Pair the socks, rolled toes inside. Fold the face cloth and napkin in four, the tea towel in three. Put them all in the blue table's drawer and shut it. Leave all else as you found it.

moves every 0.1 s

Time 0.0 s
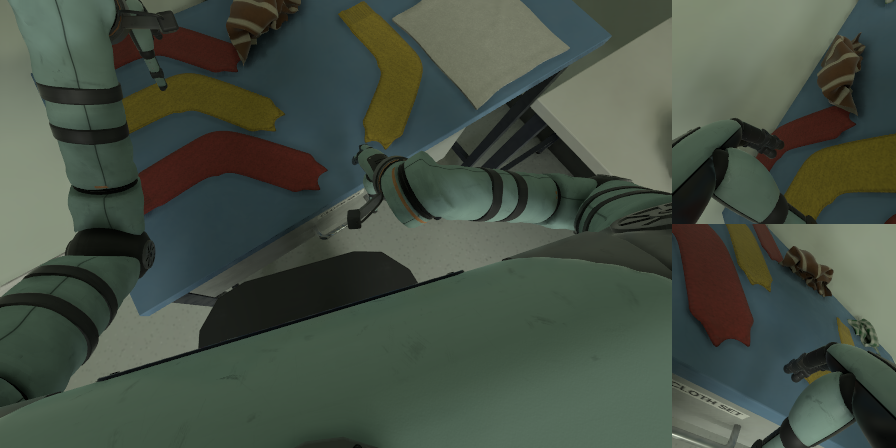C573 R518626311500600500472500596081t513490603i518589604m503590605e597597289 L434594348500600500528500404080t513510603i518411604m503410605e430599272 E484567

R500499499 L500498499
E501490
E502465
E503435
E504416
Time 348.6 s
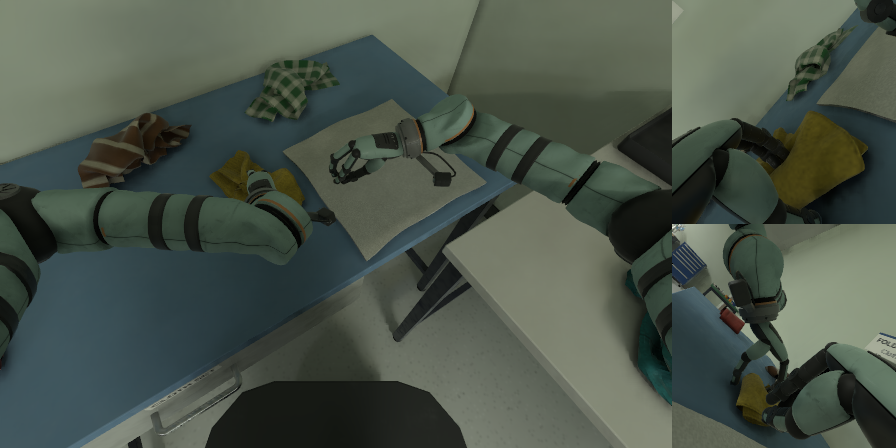C559 R503603338440579489422439487003t513531604i518546606m503548605e592572293 L469614333487595528541531414054t513494604i518428605m503427605e410571294 E500548

Ri500504500 L500499500501500500500t500494500i500505500m500505500
Ri500504500 L499499500t500495500i500505500m500505500
Ri500504500 L499499499501500501500t500496500i500505500m500505500
Ri500504500 L500499499502500501500t500496500i500505500m500505500
Ri500504500 L500499500t500496500i500505500m500505500
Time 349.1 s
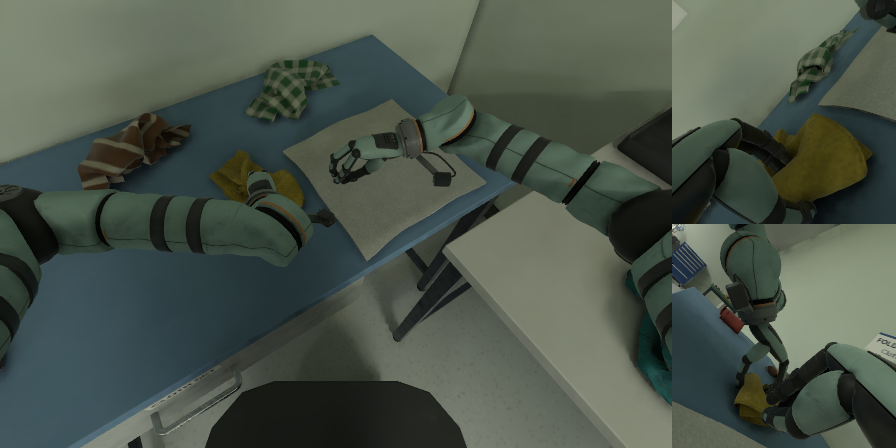C559 R503603338440579489422439487003t513531604i517546606m503548605e592572293 L468614334486594530541533415037t513486604i518436605m503435605e410571294 E500548

Ri501504500 L499499500t500496500i500505500m500505500
Ri501504500 L499499500501500500500t500496500i500505500m500505500e500506497
Ri501504500 L499499500501500501500t500496500i500506500m500505500e500509496
Ri500504500 L499499500501500501500t500496500i500506500m500505500e501508497
Ri500504500 L499500501t500496500i500506500m500505500e500507497
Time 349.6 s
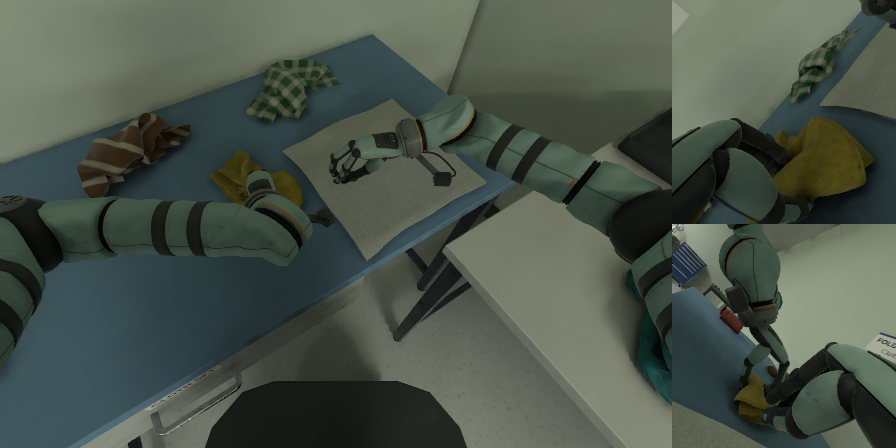C559 R503603338440579489422439487003t513531604i518546606m503548605e592571293 L468614334485594531540535415026t513481604i518442606m503441605e410574292 E500548

Ri500504500 L499500501501500500500t500496500i500506500m500505500e500506497
Ri500504500 L499500501t499496500i500507500m500506500e500505497
Ri500504500 L499500501t499495500i500507500m500506500e500504497
Ri500504500 L499501501t499495500i500508499m500506499e500504497
Ri501504500 L499502501t500495500i500509499m500507499e500505497
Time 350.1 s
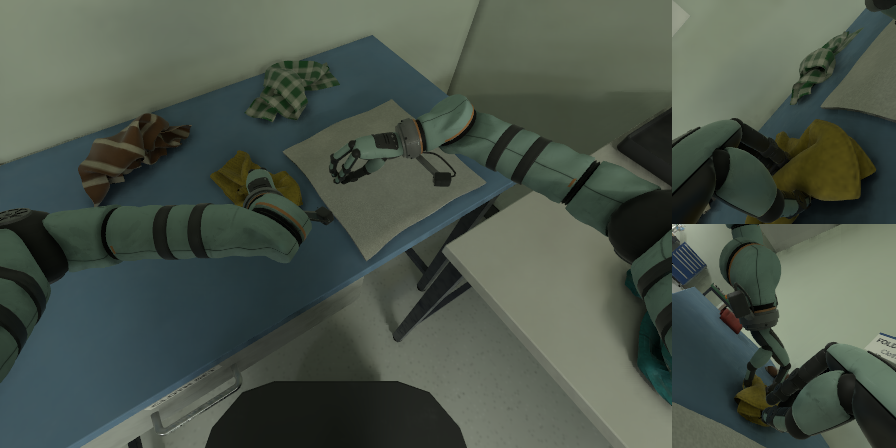C559 R503603338440579489422439487003t513531604i517546606m503548605e592572293 L467615336485594532540535416015t513477605i518450606m503448606e410578291 E500548

Ri501504500 L498502501t500494500i499509499e500505497
Ri501504500 L498502501500500500500t500493500i499503499m500506500e500503498
Ri500504500 L499503501t501485496i499512496m500506498
Ri500504500 L499503501t503469487i498523490m501512495
Ri500504500 Lt505457475i497531482m501517491
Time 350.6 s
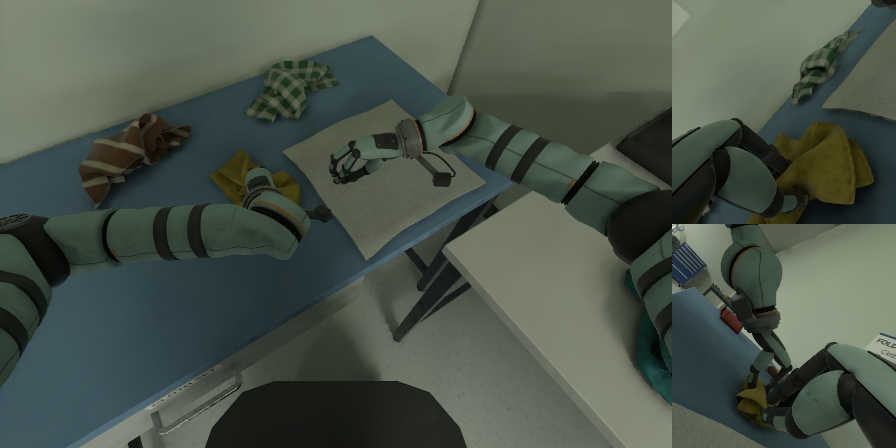C559 R503603338440579489422439487003t513531604i517546606m503548605e592572293 L467615337485593532540536416006t514474605i518456606m504453605e409579290 E500548

Ri500504500 L499503500t505457475
Ri500504500
Ri500504500
Ri501504500 Li496530482
Ri501504500
Ri501504500
Ri500504500 Lm500514492
Ri500504500 L499502500499500500500
Ri500504500 L498501500497499499500
Ri500504500 L497499501494498497500t505458475
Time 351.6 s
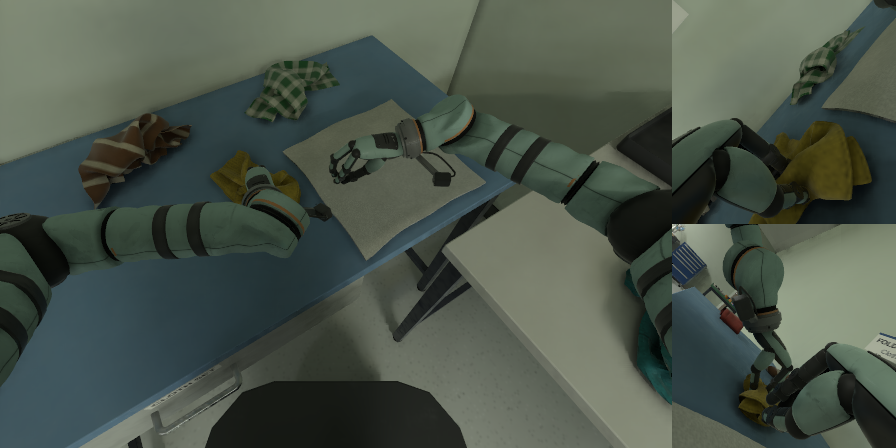C559 R503603338439579489422439487003t513531604i517546606m503548605e591572293 L467615337485594531541534415005t514473605i518456606m503454605e409579290 E500548

Ri500504500 L496496502491497496500
Ri500504500 L495493502489496495500
Ri501504500 L494492503488496494500m501514493
Ri501504500 L494491503488496494500
Ri501504500 L495491503489495493500
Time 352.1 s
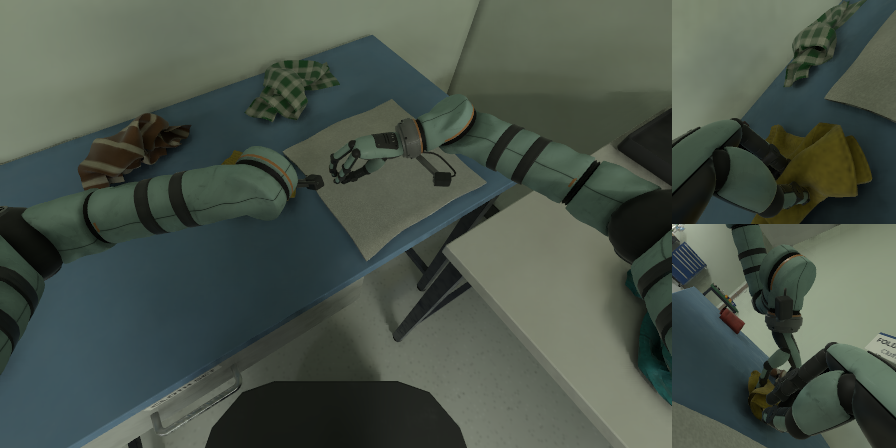C559 R503603338440579489422439487003t513531604i518546606m503548605e592572292 L465612338493599510549512414005t514474605i518457606m504455605e408576290 E500548

Ri500504500 L495491503489495493500t505457475
Ri500504500 L495492503488496493500
Ri500504500 L495492504488496492500
Ri500504500 L494492505489496492500
Ri500504500 L494493505489496492500
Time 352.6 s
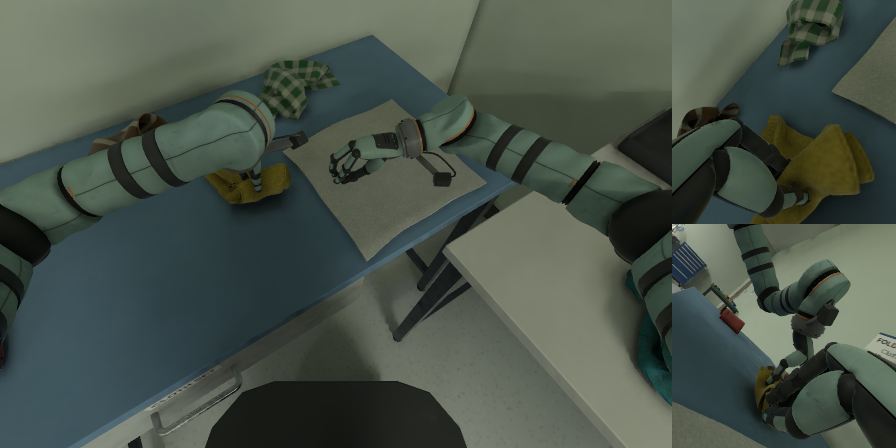C559 R503603338440579489422439487003t513531604i517546606m503548605e592572292 L462609340506599490556488418005t514474605i518457606m504456605e406571292 E500548

Ri500504500 L494494504489495492500
Ri501504500 L493494504489495492500t505456474m500513492
Ri501504500 L493494505490496491500
Ri501504500 L494495505490496491500m500513493
Ri500504500 L493497505489496491500
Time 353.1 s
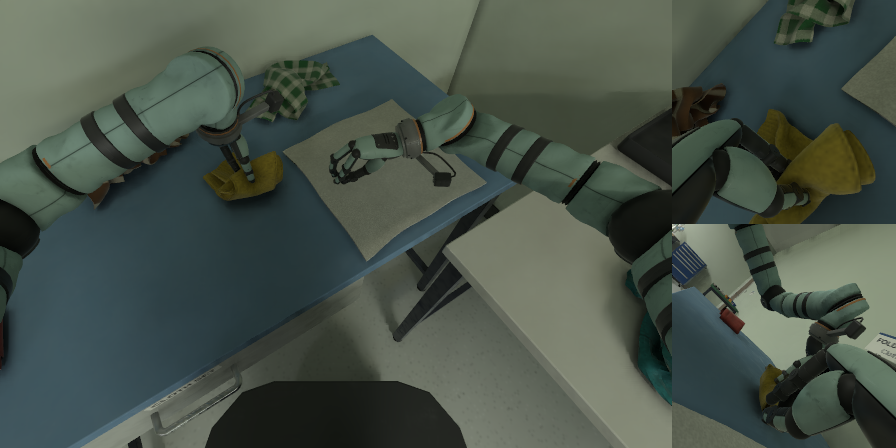C559 R503603338440579489422439487003t513531604i518546606m503548605e592572292 L459606343525592470559460429004t514474605i518458606m504456604e405568292 E500548

Ri500504500 L493498505490496491500
Ri500504500 L493499505490496491500
Ri500504500 L492499505490496491500
Ri500504500 L492500505490496491500
Ri500504500 L492501505490496490500
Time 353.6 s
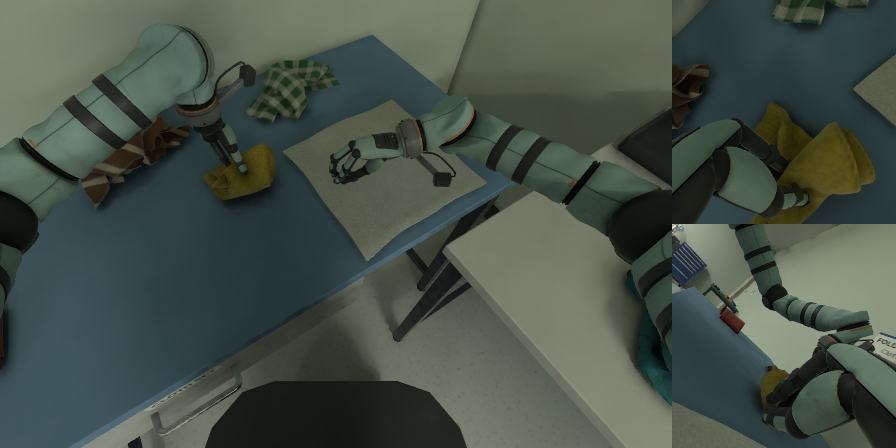C559 R503603338440579489422439487003t513531604i517546606m503548605e592572292 L456606346543578455554438444004t513475605i518458605m504457604e405567292 E500548

Ri501504500 L491502505491496490500
Ri501504500 L491502505491496490500
Ri501504500 L491503505491497490500
Ri500504500 L491505505491497491500
Ri500504500 L492508505492497492500
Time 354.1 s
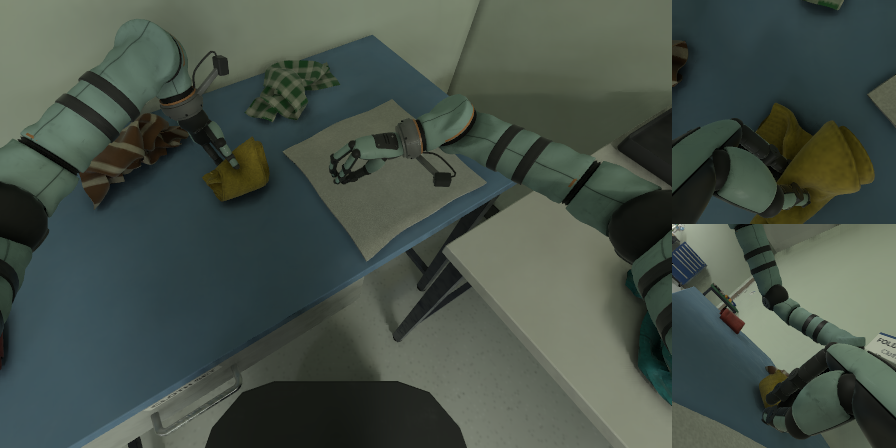C559 R503603338440579489422439487003t513531604i518546606m503548605e592572292 L451608349560559446544419461004t513475606i518458605m504457604e407568293 E500548

Ri500504500 L493510504494497493500
Ri500504500 L495508502496498495500
Ri500504500 L498505500498499497500
Ri500504500 L499501499
Ri501504500
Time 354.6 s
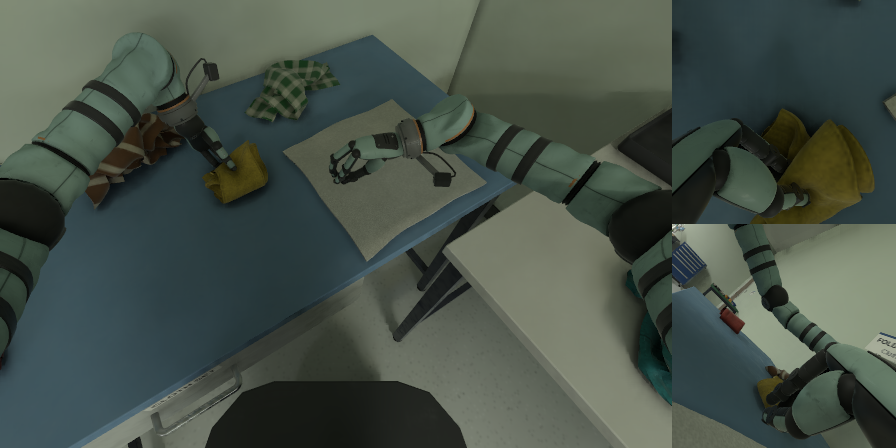C559 R503603338440579489422439487003t513531604i517546606m503548605e592571292 L449612351566550444538413468004t513475606i518458605m504457604e410569294 E500548

Ri501504500
Ri501504500
Ri500504500
Ri500504500 L500498499t505457476i496526484m500511494
Ri500504500 L499497500t503471488i498512494m500502498
Ri500504500 L498497501t500494497i500491500m499489500
Ri500504500 L497496501t499506499i499482501m499483501
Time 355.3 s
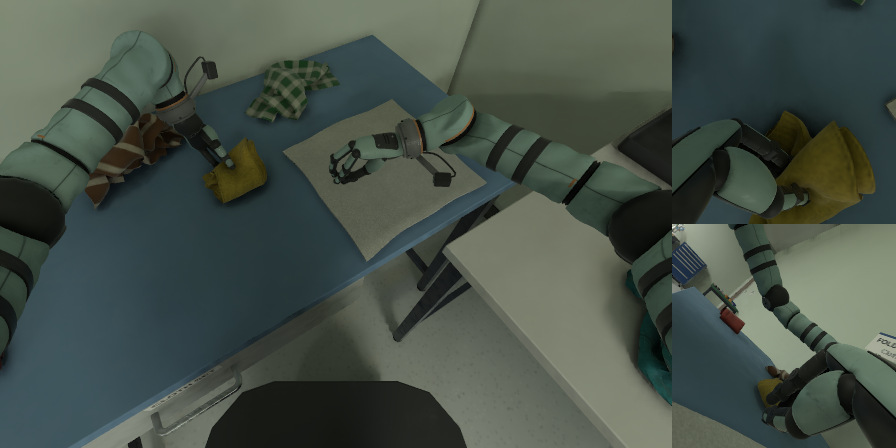C559 R503603338440579489422439487003t513531604i517546606m503548605e592572292 L448611351566550444538414468007t514474605i521456606m504453605e410569295 E500548

Ri500504500 L496495502t499509499i497481499m499485500
Ri501504500 L495495502501500501500t499510499i497485498m499488500
Ri501504500 L495495502502500503500t500505500i499494499m500497500
Ri501504500 L496494502503500503500t500501500i500500501
Ri500504500 L496494503503500503500i501503501
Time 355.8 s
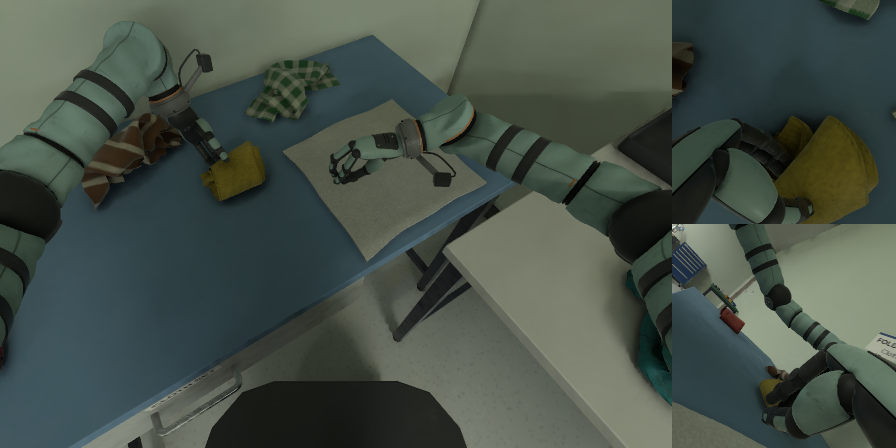C559 R503603338440579489422439487003t513531604i518546606m503548605e592572292 L446609354564554445541416465032t513483604i518437606m503438605e410567295 E500548

Ri500504500 L496495503502500503500m500501500
Ri500504500 L496495503502500502500m500501500
Ri500504500 L496494502503500502500
Ri500504500 L496493502503500503500
Ri500504500 L497493502503500504500
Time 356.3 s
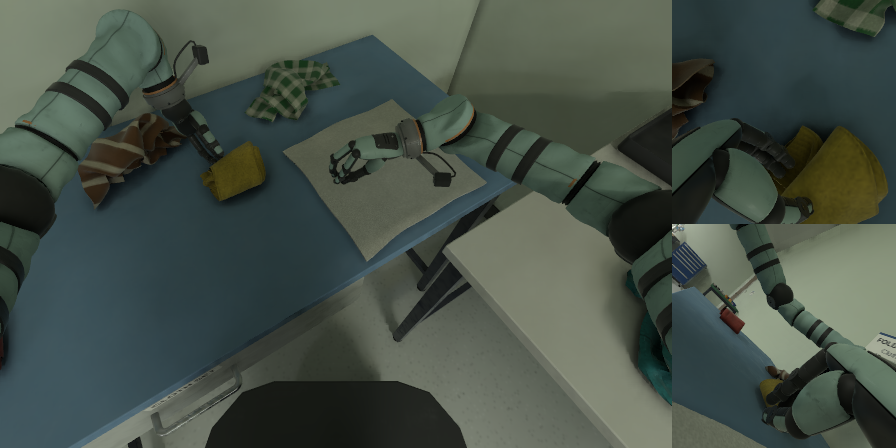C559 R503603338440579489422439487003t513531604i517546606m503548605e592572292 L443607356561560448546420461030t513482604i518439606m503439605e410565296 E500548

Ri501504500 L497493501503500504500
Ri501504500 L497492499503500504500
Ri501504500 L498491498503500504500
Ri500504500 L499491497504501504500
Ri500504500 L499491497504501504500e499501499
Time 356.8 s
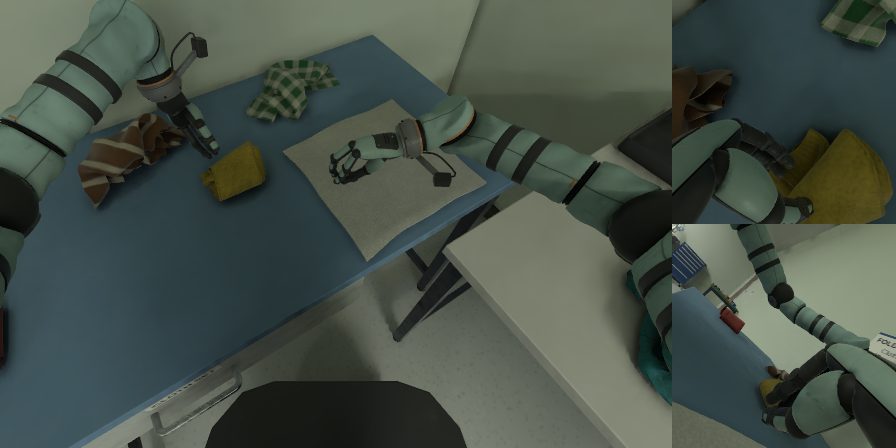C559 R503603338440579489422439487003t513531604i518546606m503548605e592572292 L442604356556568452551427456030t513482604i518439606m503439605e407563295 E500548

Ri500504500 L499491497503501504500
Ri500504500 L500491497503502503500
Ri500504500 L499491497503502503500
Ri500504500 L499491496503502503500
Ri501504500 L500491496503502503500
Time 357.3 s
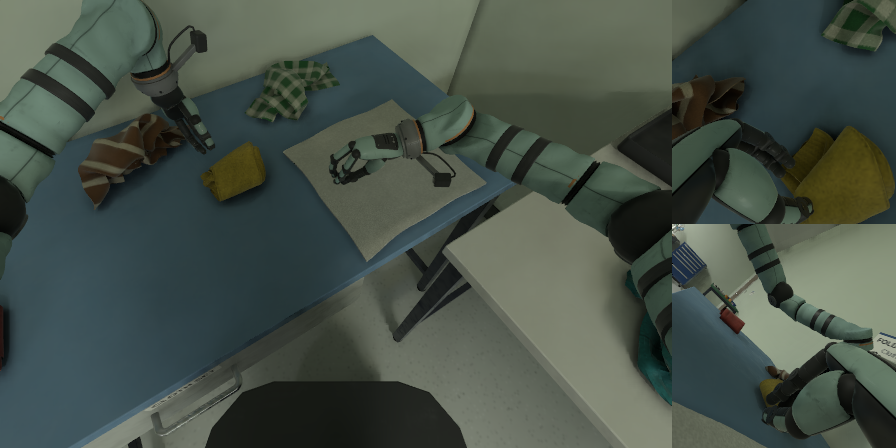C559 R503604338440579489422439487003t513531604i517546606m503548605e592572292 L441600355549574455554433450030t513482604i518439606m503439605e404562294 E500548

Ri501504500 L500492497502501503500
Ri501504500 L500494498501501502500
Ri500504500 L500496498501501501500
Ri500504500
Ri500504500
Ri500504500
Ri500504500
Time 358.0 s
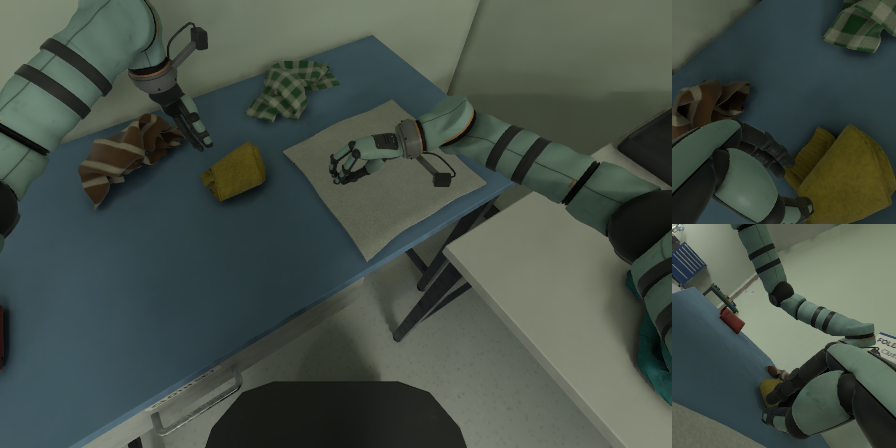C559 R503604338440579489422439487003t513531604i517546606m503548605e592572292 L441599355547576455555435448030t513482604i518439606m503439605e403561294 E500548

Ri500504500 L501498498501500501500t500504500i500495500m500495500
Ri501504500 L502497498502500502500t500510500i500490500m500490500
Ri501504500 L503497497503501503500t500515500i500485500m500485500
Ri501504500 L505498496505502505500t500518500i500483500m500483500
Ri500504500 L506498496506502506500t500518499i500485500m500482500
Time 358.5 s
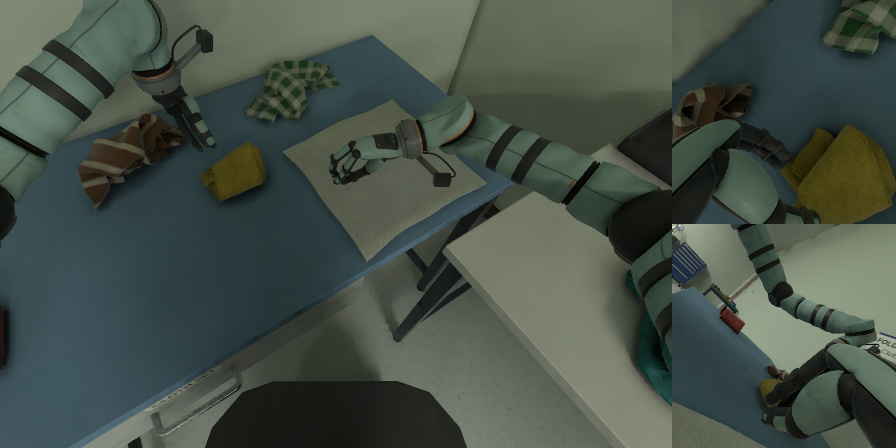C559 R503604338440579489422439487003t513531604i518546606m503548605e592572292 L442598354542581459558441443059t512496605i518424606m503424605e402562293 E500548

Ri500504500 L507497495507502506500t500514499i500489499m500486500
Ri500504500 L507497495507502507500i500492498
Ri500504500 L507497495507502507500
Ri500504500 L507497495507502507500
Ri500504500 L506498495507502507500
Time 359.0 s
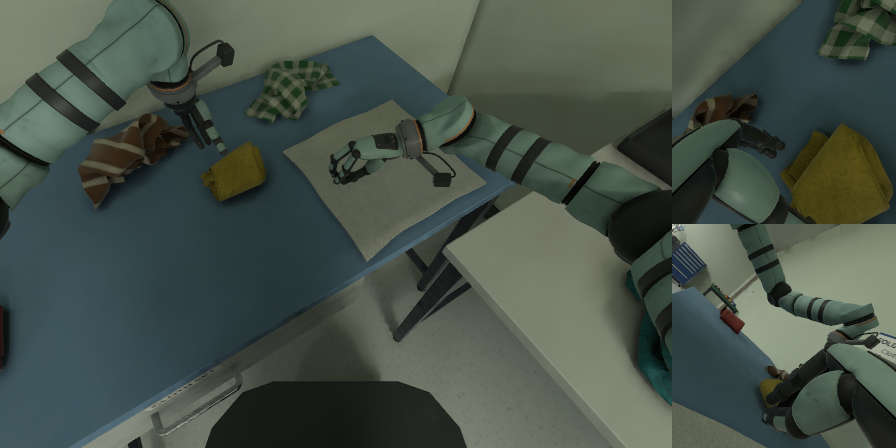C559 R503604338440579489422439487003t513531604i517546606m503548605e592572292 L445598352529591469562457434080t512510603i518412605m503411605e401562292 E500548

Ri501504500 L506498495508502507500
Ri501504500 L506498495508501507500
Ri501504500 L505498495507501507500
Ri500504500 L505498495507501507500
Ri500504500 L505498495508501507500e503505501
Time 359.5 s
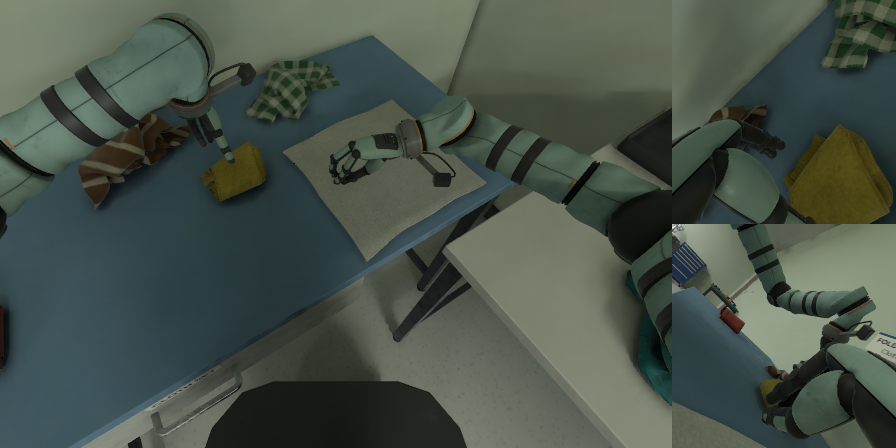C559 R503604338440579489422439487003t513531604i518546606m503548605e592572292 L447598351517597481565475428080t512510603i518412605m503411605e401562292 E500548

Ri500504500 L505499495508500507500
Ri500504500 L505502495508500506500
Ri500504500 L505505495507500506500
Ri500504500 L504508495507500507500
Ri501504500 L503509496507500507500
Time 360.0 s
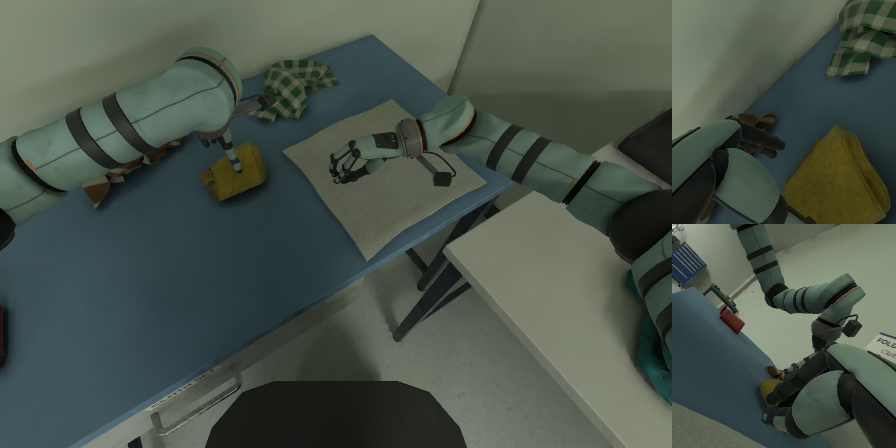C559 R503603338440579489422439487003t513531604i517546606m503548605e592571292 L450600349504600496566494426080t512510603i518412605m503411605e402564292 E500548

Ri501504500 L503508496505500505500
Ri501504500 L502506497504500503500
Ri500504500 L501503498503500502500
Ri500504500
Ri500504500
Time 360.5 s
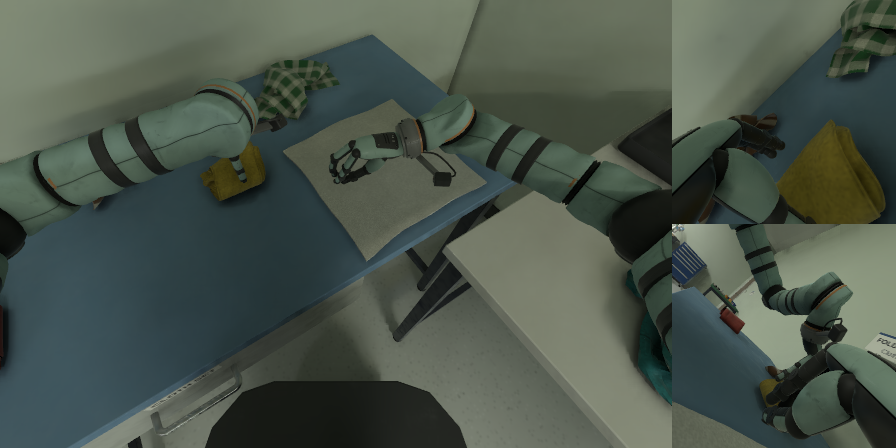C559 R503603338440579489422439487003t513531604i517546606m503548605e592571292 L450604349497600504566505425080t512510603i518412605m503411605e403567291 E500548

Ri500504500
Ri500504500
Ri500504500
Ri501504500
Ri501504500
Ri501504500
Ri500504500 L500499498
Ri500504500 L500501498
Ri500504500 L500504499
Ri500504500 L500506499
Ri500504500 L500508499
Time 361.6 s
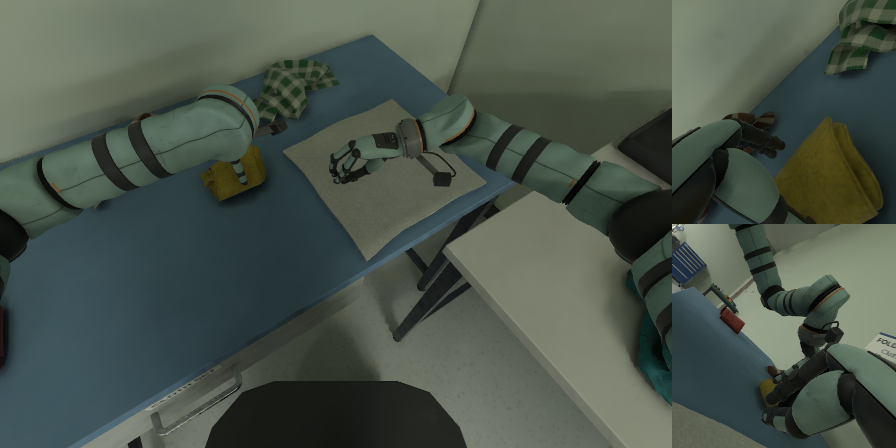C559 R503603338440579489422439487003t513531604i517546606m503548605e592571292 L450606349497600504566505425080t512510603i518412605m503411605e403568291 E500548

Ri500504500 L500509499
Ri501504500 L501510499
Ri501504500 L501510499
Ri501504500 L500510498
Ri500504500 L500509498
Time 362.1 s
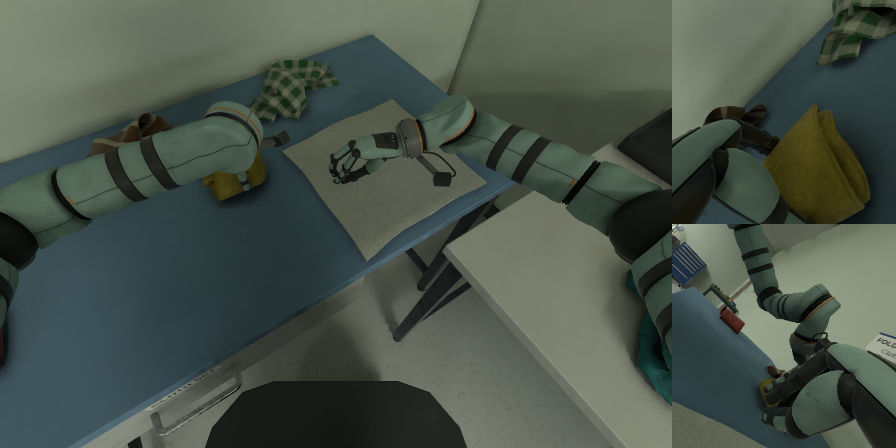C559 R503603338440579489422439487003t513531604i518546606m503548605e592571292 L450613348497600504566505425080t512510603i518412605m503411605e403571290 E500548

Ri500504500 L500507499
Ri500504500 L500506499
Ri500504500 L500503499
Ri500504500
Ri500504500
Ri501504500
Ri501504500
Ri501504500 Lt500496501i500505501m500504500
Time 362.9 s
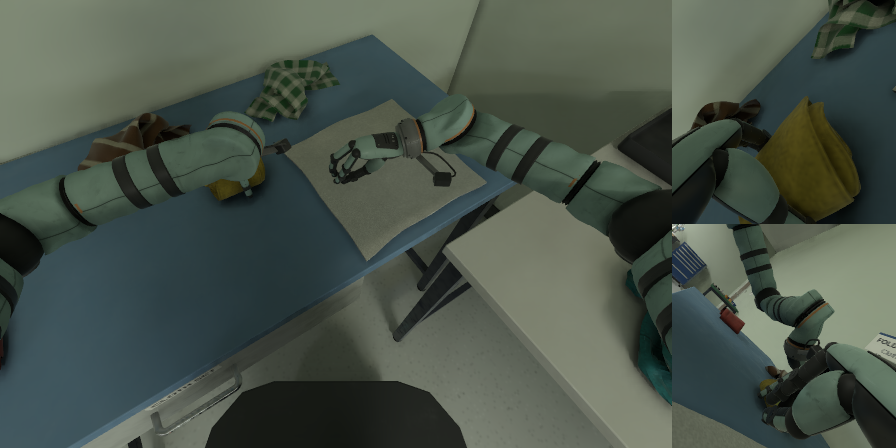C559 R503603338440579489422439487003t513531604i518546606m503548605e592571292 L450616349497600504566505425080t512510603i518412605m503411605e404573289 E500548

Ri500504500 Lt500491501i500510501m500510500
Ri500504500 Lt500486501i500511500m500512500
Ri500504500 Lt500487500m500512500
Ri500504500 Lt500489500i500507499m500512500
Ri500504500 Lt500488500i500511500m500512500
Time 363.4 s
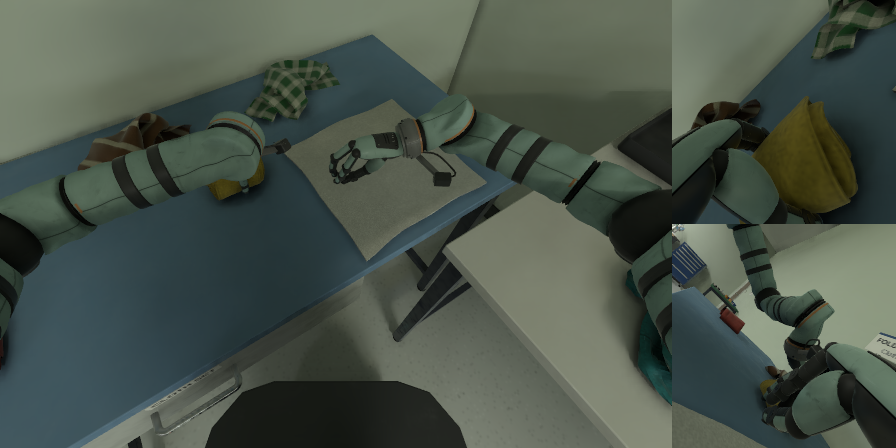C559 R503603338440579489422439487003t513531604i517546606m503548605e592571292 L450616349497600504566505425056t513495604i518426605m503426605e404573289 E500548

Ri500504500 Lt500487500i500512500m500512500
Ri501504500 Lt500488500i500512500m500512500
Ri501504500 Lt500490500i500512500m500512500
Ri501504500 Lt500490500i500512500m500512500
Ri500504500 Lt500491500i500506500m500506500
